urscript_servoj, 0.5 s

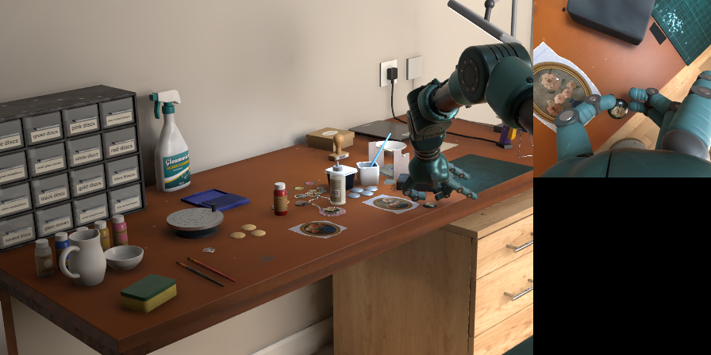R joints 25 64 60 18 30 91, 743 -433 766, 24 -41 -88, -65 -74 17, 17, tips 0 -19 128, 35 102 130, 12 17 131, -12 17 131, -35 102 130. Camera -474 1173 1448, 72 -63 -30, -67 -74 -4
servoj([0.4291, 1.1156, 1.0553, 0.3177, 0.5283, 1.5965])
rq_move(220)
set_thumb([0.000, -0.019, 0.128])
set_index([0.035, 0.102, 0.130])
set_middle([0.012, 0.017, 0.131])
set_ring([-0.012, 0.017, 0.131])
set_little([-0.035, 0.102, 0.130])

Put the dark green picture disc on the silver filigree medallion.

servoj([0.4954, 1.1398, 0.9123, 0.1341, 0.8109, 1.3672])
rq_move(176)
set_thumb([0.000, -0.030, 0.129])
set_middle([0.012, 0.027, 0.131])
set_ring([-0.012, 0.028, 0.131])
